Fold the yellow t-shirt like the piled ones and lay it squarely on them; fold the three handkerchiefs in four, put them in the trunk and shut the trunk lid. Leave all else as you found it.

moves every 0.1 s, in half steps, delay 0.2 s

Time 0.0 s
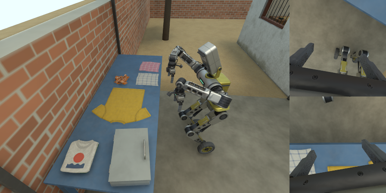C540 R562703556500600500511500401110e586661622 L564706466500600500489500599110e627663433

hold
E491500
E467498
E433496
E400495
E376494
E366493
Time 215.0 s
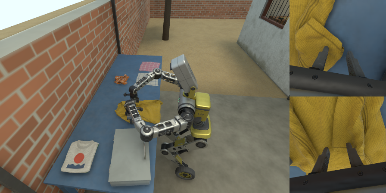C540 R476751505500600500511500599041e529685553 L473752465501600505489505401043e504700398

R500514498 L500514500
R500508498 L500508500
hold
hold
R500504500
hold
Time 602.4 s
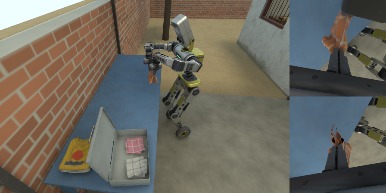C540 R514699589508598485589500546003e511667667 L525699569492598515589500546002e563635499

B500500556
B500500562
B500500567
B500500571
R501500498 B500500575
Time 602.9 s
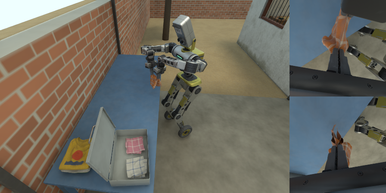C540 R520699569511598487577500563003e501667646 L534699552489598514577500563002e584635492

B500500579
L501500498 B500500581
B500500583
B500500583
B500500583
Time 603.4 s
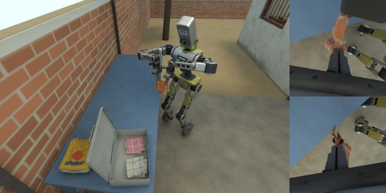C540 R534699544514599491556500583003e494667613 L552699532486598510556500583002e617635489

B500500582
B500500581
B500500579
B500500575
B500500571
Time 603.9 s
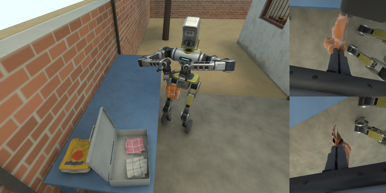C540 R556699523517599496528500596003e497667577 L577699517483598505528500596002e653635496

B500500566
B500500561
B500500555
R498500500 L498500500 B500500549
B500500541
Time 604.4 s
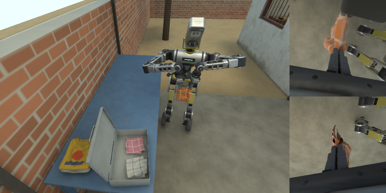C540 R578699512517599500503500600003e508667548 L600699511482598501503500600002e679635511

B500500534
B500500526
B500500518
R498500502 L498500500 B500500510
hold
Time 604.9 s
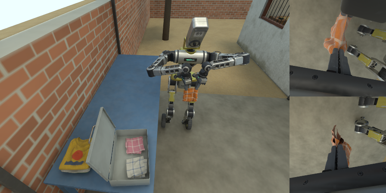C540 R591699508517599502489500599003e517667533 L612699511483598498489500599002e692635522

R498500500
hold
hold
hold
hold
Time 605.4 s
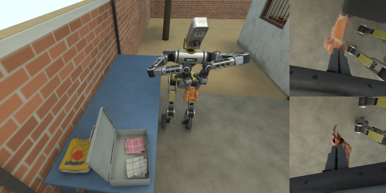C540 R591699508517598502488500599003e518667532 L613699511483598498488500599002e693635523

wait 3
B504500500
B510500501
B516500502
B522500502
B528500502
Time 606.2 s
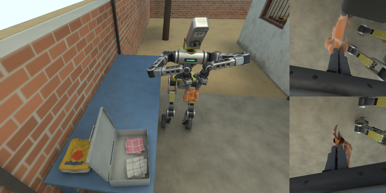C540 R591699506517598502488500599003e518667530 L613699508483598498488500599002e693635521

B534500503
B539500504
B544500505
B548500505
B553500505
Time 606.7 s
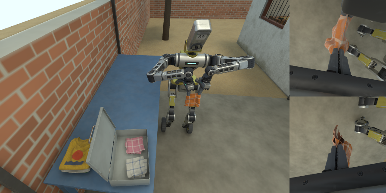C540 R591699488517599502487500599003e517667513 L612699491483598498487500599002e692635506

B557501505
B561501506
B564500506
B567500507
B569501507
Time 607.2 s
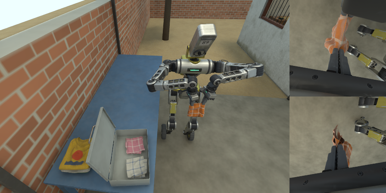C540 R591699457517599503485500599003e517667482 L612699460483598497485500599002e692635479

B571501507
B572500507
B573500507
B574500507
B574501507
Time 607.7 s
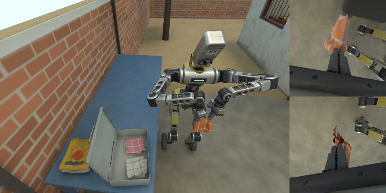C540 R591699419517598503482500598003e517667442 L613699422483598497482500598002e692635443

B573501507
B572501507
B571500507
B569500507
B566500507
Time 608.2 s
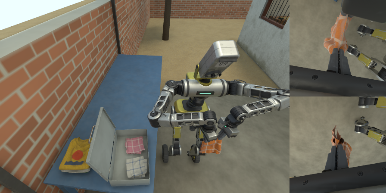C540 R593699379517598504480500598003e518667400 L615699383483598497480500598002e693635406

B562501506
B559501506
B555500505
B551500505
B547500505
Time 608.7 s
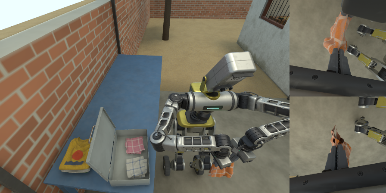C540 R596699344517599504477500597003e520667363 L617699349483598496477500597002e695635373

B542500504
B536500503
B531500503
B525500503
B519500502
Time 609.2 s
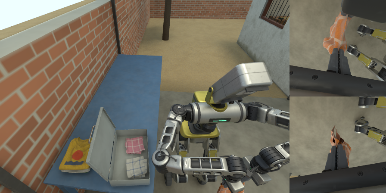C540 R597699321517598505476500597003e522667337 L619699326483598496476500597002e697635350

B513500501
B508500501
B503500499
B500500495
B499500488
